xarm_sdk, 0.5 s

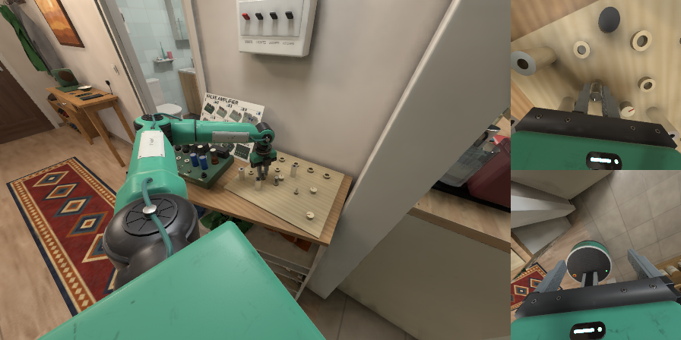R 551 -186 250, 0 0 -100, 0 -100 0, 110. L 504 520 40, 1 0 -100, 98 -22 1, 21. Base. Head 52 40. Camera 107 68 568, 47 60 -64, 79 -62 0
right.set_servo_cartesian([550.9, -186.2, 250.0, 179.9, 0.1, 0.0])
right.set_gripper_position(850)
left.set_servo_cartesian([503.6, 519.6, 40.0, 179.6, 0.1, 77.5])
left.set_gripper_position(161)
base.move(0.0, 0.0, 0.0)
head.move(51.9, 39.9)

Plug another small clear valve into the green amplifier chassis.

right.set_servo_cartesian([550.8, -186.1, 250.1, 179.9, 0.1, 0.0])
left.set_servo_cartesian([503.6, 519.5, 46.9, 179.6, 0.1, 77.5])
left.set_gripper_position(0)
